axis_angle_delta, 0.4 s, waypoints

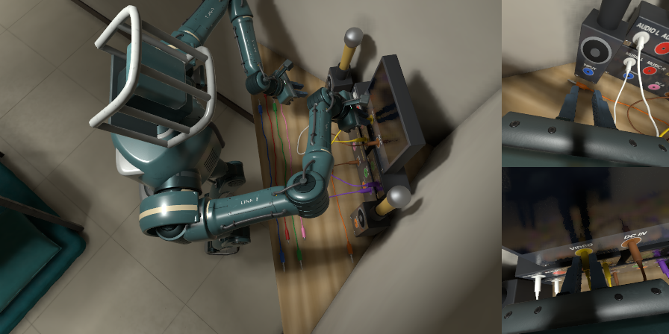R 597 64 1026, 74 1 -67, 2 -100 1, 14. L 440 251 932, 75 18 -63, 24 -97 1, 24. Base. Camera 247 -410 1981, -1 35 -94, 99 -10 -5

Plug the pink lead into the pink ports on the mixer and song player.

right position: -0.1 0.0 -0.1; rotation: -0.01 -0.90 -0.43 1.1; gripper: 2.4
left position: 0.0 0.0 0.1; rotation: 0.12 -0.72 -0.68 0.2
base: -0.1 0.0 0.0
